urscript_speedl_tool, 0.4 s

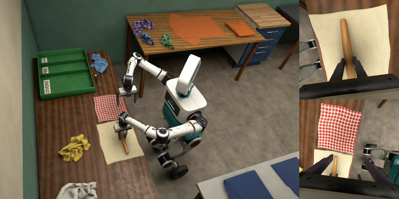R -4 1429 1212, 0 100 0, 94 0 35, 128. L -16 1584 995, 0 100 0, -94 0 -34, 35. Base. Camera 1606, 9 74 66, 99 -12 0

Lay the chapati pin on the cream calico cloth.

speedl(in_tool([0.000, 0.000, 0.000, 0.00, 0.00, 0.00]), a=5) # right
rq_move(0) # right
speedl(in_tool([-0.001, -0.002, 0.005, 0.00, 0.00, 0.00]), a=5) # left
rq_move(136) # left
set_base([0.000, 0.000, 0.000])
